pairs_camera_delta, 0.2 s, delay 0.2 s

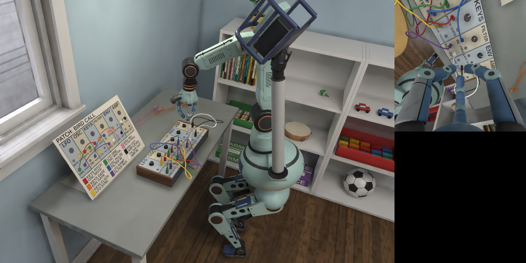R -49 -73 1537, -7 81 58, -20 -58 79, 18, tips 0 -17 146, 14 9 147, -14 9 147. Base. Camera 1787, 7 -81 -58

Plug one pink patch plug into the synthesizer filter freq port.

position x=-15 y=-18 z=+23 rotation rx=+0.2 ry=-2.1 rz=-1.4 grip=-1 thumb thumb_x=+0 thumb_y=+0 thumb_z=+0 index index_x=+1 index_y=+0 index_z=+0 middle middle_x=+0 middle_y=+0 middle_z=+0
